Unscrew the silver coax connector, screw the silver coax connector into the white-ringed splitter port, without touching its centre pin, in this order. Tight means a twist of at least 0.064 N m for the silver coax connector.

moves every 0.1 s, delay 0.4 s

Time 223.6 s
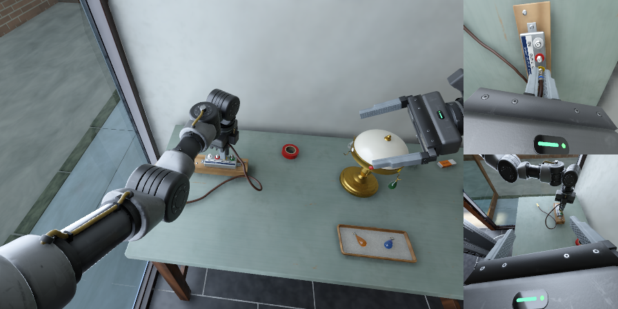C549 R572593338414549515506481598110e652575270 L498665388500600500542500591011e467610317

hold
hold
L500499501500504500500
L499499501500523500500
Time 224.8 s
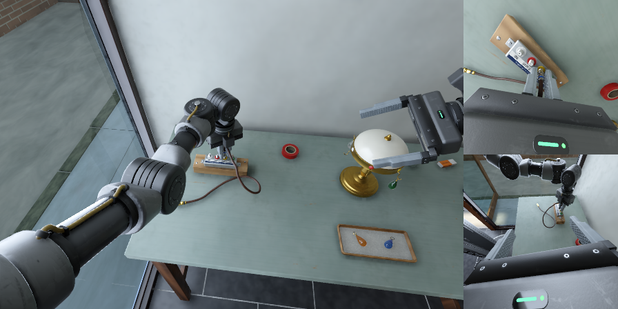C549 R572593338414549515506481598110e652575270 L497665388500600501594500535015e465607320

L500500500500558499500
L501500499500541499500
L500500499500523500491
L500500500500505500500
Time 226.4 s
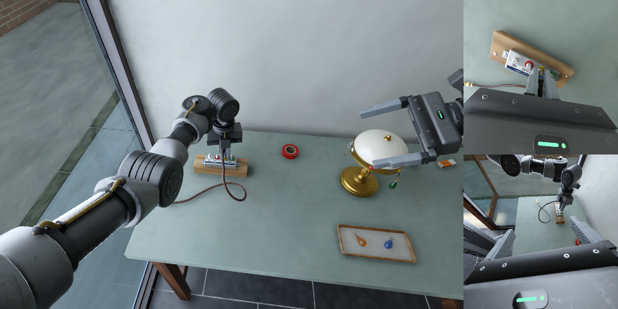C549 R572593338414549515506481598110e652575270 L497665388500600500597500523011e464604322

L500500499499476500510
L500500499499490500504
L500500500
hold
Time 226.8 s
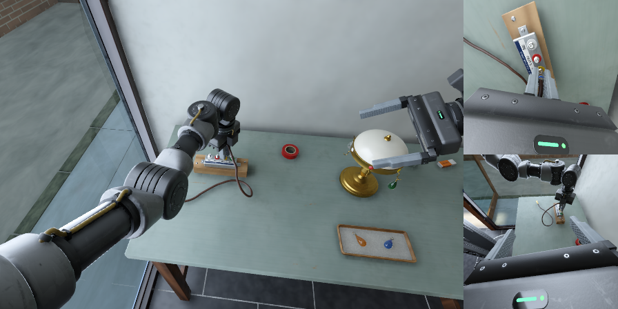C549 R572593338414549515506481598110e652575270 L498665388500600501554500584011e466609318

hold
hold
L500500500500504500500
L499499500500523500500
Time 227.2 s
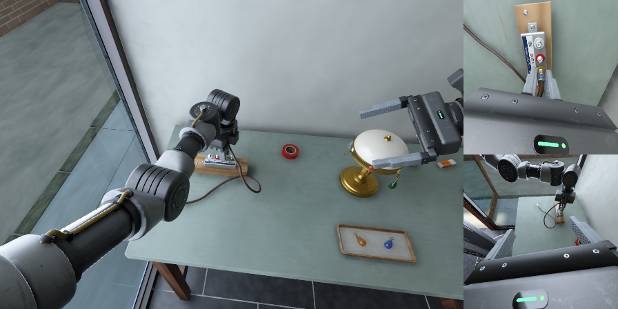C549 R572593338414549515506481598110e652575270 L498665388500600500541500591015e467609317

L499499500500544500500e497498503
L499499500500558499500
L499500500500561499500
L499500500500561500500
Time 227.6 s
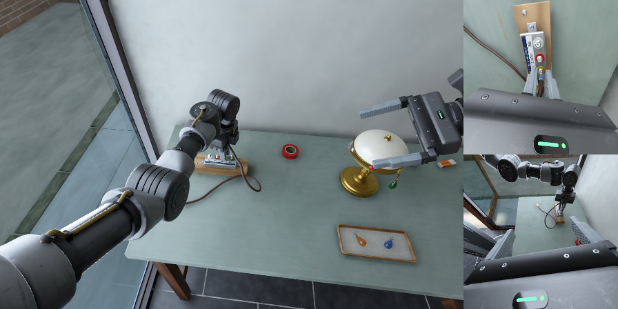C549 R572593338414549515506481598110e652575270 L498665388500600500545500589015e467609317

L499500500500561500500
L500500499500562500500
L500499500500562499500
L501499500500562499500e497477513
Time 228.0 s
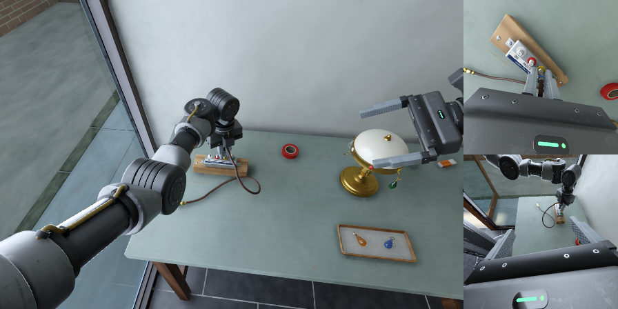C549 R572593338414549515506481598110e652575270 L497665388500600500593500536015e465607319

L500500500500558500500
L500500499500543500500
L500500499500523500492
L500500500499505499500
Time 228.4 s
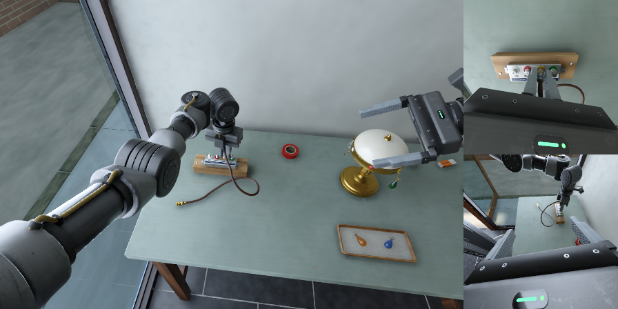C549 R572593338414549515506481598110e652575270 L497665388500600500590500457015e463599325

L500500500499494500500
L499499500500475500500
L501499499500457500500e500518491
L501499499500446499500
